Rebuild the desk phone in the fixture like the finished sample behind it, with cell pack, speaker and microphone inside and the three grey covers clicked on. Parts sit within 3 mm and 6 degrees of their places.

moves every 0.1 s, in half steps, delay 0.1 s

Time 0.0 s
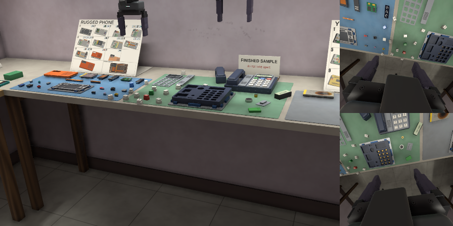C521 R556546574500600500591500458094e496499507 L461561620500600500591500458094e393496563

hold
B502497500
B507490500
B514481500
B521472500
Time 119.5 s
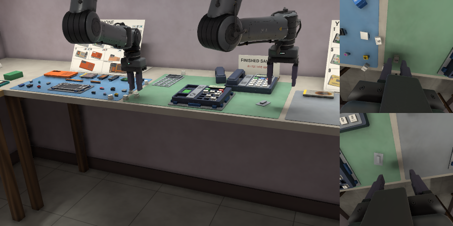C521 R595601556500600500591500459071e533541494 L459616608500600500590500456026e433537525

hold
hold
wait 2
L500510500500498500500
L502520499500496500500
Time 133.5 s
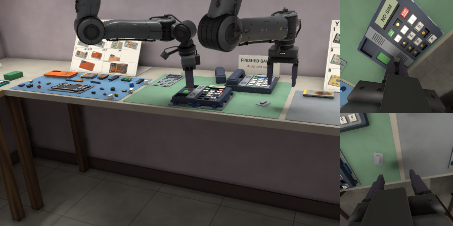C521 R595601556500600500591500459071e533541493 L520609588507599507489508401013e434545572

L545506489501546497500
L525512494499524498500
L506514499500510500500
L502510499
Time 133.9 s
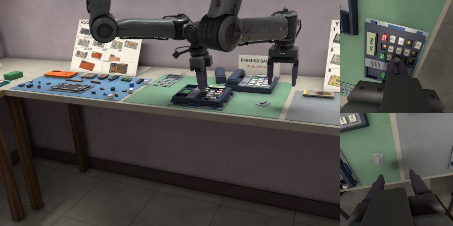C521 R595601556500600500591500459071e533541494 L528611586510599505459508409013e440544578

L500506500
hold
L498500501
hold
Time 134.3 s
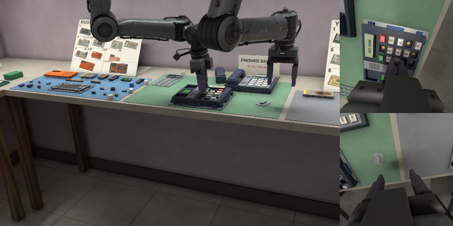C521 R595601556500600500591500459071e533541494 L529612586510599505459509409013e440544579

hold
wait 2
L500504500
L500508500
L499508498498500501500
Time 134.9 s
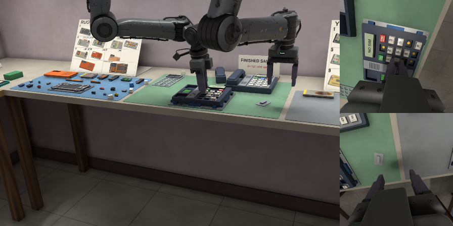C521 R595601556500600500591500459071e533541494 L528612586510599505459509409013e440544579

L499506498498500504500
L501506502495500510500
L504508502492500517500
L502506499494500513500
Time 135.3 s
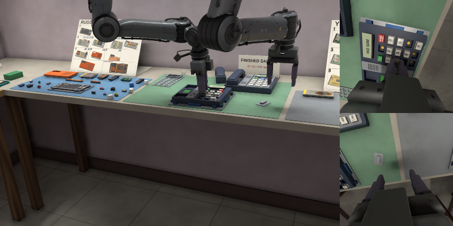C521 R595601556500600500591500459071e533541494 L528614586504600502459503409013e447545574

L500500500
hold
hold
L500500500500500500510
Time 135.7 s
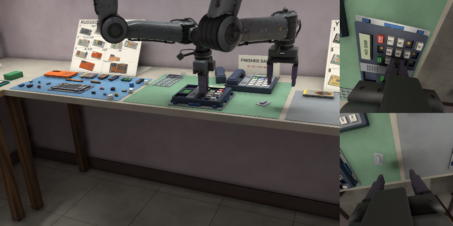C521 R595601556500600500591500459071e533541494 L529614586500600500459500409013e448545573

L500500500500500500506
hold
hold
hold
